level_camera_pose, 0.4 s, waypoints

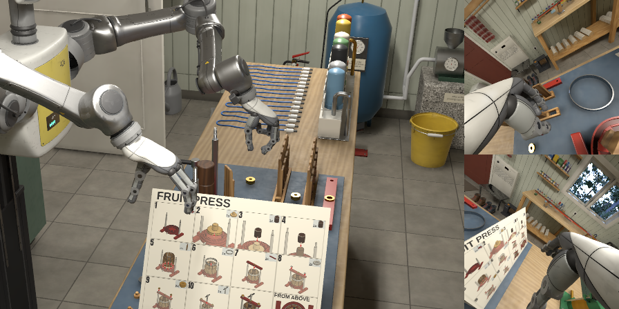R -127 748 1281, 0 100 0, 98 0 -18, 104, tips 9 -10 133, 25 112 135, 7 113 135, -11 113 131. L 95 884 1815, -16 99 -1, -99 -16 -5, 22, tips 15 -31 135, 25 -69 135, 6 -69 135, -11 -44 71. Base. Camera 1110, 1 45 89, 100 -2 0
R468687570500600500598500482104t500500500i500500500m500500500r500500500 L524721704484599499401484495022t500500500i500500500m500500500r500500500 B500500500

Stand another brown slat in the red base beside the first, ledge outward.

L541731722484599503403484517022i500500499m500500499r500500499
